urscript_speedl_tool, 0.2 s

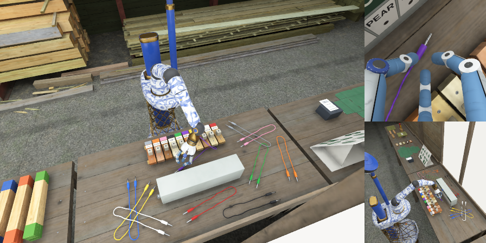R -28 1028 530, -37 86 -34, -63 4 77, 24, tips 0 -20 146, 17 9 146, -17 10 147. Base. Camera 1092, -2 77 64, 100 3 0

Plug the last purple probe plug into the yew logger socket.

speedl(in_tool([-0.025, 0.001, 0.045, 0.00, -0.01, -0.01]), a=5)
rq_move(213)
set_thumb([0.000, 0.000, 0.000])
set_index([0.000, 0.000, 0.000])
set_middle([0.000, 0.000, 0.000])
set_base([0.000, 0.000, 0.00])
